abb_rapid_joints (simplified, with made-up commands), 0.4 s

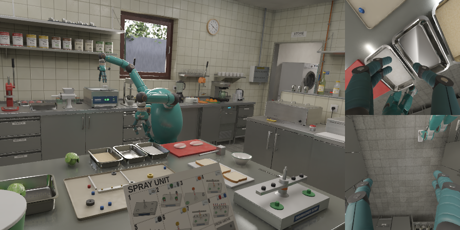R joints -3 147 14 63 -37 106 85, 385 -457 444, 0 0 -100, 0 100 0, 126, tips 0 -75 146, 12 74 147, -12 74 147. L joints 89 87 -74 59 -81 97 -46, 475 583 185, -5 1 -100, 77 -63 -4, 45, tips 0 31 146, 12 -30 147, -12 -30 146. Torso joints 470. Base. Camera 1262 2068 640, -56 -81 -19, -83 56 6
T_ROB_R: MoveAbsJ [-2.7,146.8,13.8,62.9,-36.5,105.9,85.0], v10, fine, tool0;
T_ROB_R: g_MoveTo 126.1;
T_ROB_R: Set_thumb [0.0,-74.9,145.6];
T_ROB_R: Set_index [11.5,73.6,146.7];
T_ROB_R: Set_middle [-11.5,73.6,146.7];
T_ROB_L: MoveAbsJ [88.7,86.8,-73.6,58.8,-80.5,96.6,-46.5], v10, fine, tool0;
T_ROB_L: g_MoveTo 44.6;
T_ROB_L: Set_thumb [0.0,31.2,145.6];
T_ROB_L: Set_index [11.5,-30.5,146.8];
T_ROB_L: Set_middle [-11.5,-30.4,146.4];
Set_torso [469.7];
Set_base [0.0,0.0,0.0];

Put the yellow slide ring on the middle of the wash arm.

T_ROB_R: MoveAbsJ [-2.3,146.7,13.7,63.2,-36.6,105.9,85.1], v500, fine, tool0;
T_ROB_L: MoveAbsJ [88.7,86.9,-73.6,58.9,-80.5,96.7,-46.5], v200, fine, tool0;
T_ROB_L: Set_thumb [0.0,31.4,145.5];
T_ROB_L: Set_index [11.5,-30.6,146.7];
T_ROB_L: Set_middle [-11.5,-30.5,146.4];
Set_base [129.3,-4.1,7.1];
